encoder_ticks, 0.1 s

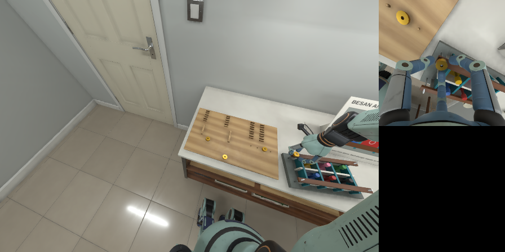R joints 23 24 108 6 39 54, 414 -188 886, 1 -1 -100, 15 -99 1, 34, tips 0 -25 146, 22 12 146, -22 12 146. Torso joints 239. Base. Head 19 58. Camera 40 233 1473, 51 18 -84, 33 -94 0
2315,2318,3274,2114,2496,2661,34,0,-25,146,22,12,146,-22,12,146,239,0,0,2048,2268,2703

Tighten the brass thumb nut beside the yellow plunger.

2315,2319,3271,2111,2501,2323,34,0,-25,146,22,12,146,-22,12,146,239,0,0,2048,2268,2703
